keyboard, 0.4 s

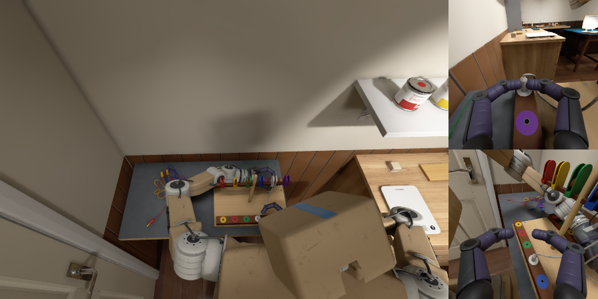R 138 855 285, -91 29 28, 30 0 95, 27, tips 0 -22 130, 0 21 131. L 250 956 499, 98 18 0, -1 1 -100, 4, tips 0 11 129, 0 -9 130. Base. Camera 1012, 0 82 57, 100 0 0

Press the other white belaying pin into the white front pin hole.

L> d1 r3 z12 thumb 0 22 10 index 0 -30 17
